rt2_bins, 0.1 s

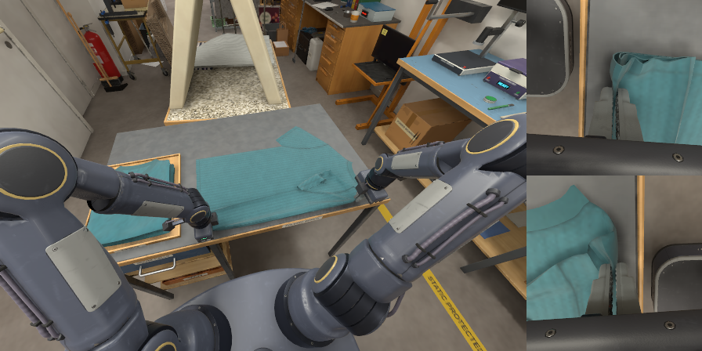R 345 -484 841, 12 1 -99, -99 0 -12, 4. L 362 91 841, 12 0 -99, 99 0 12, 3. Base. Head -15 52. Camera 45 -21 1511, 59 -16 -79, -26 -97 0

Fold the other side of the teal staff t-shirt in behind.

0 126 128 128 128 130 128 211 127 128 128 128 131 128 212 128 128 128 128 128
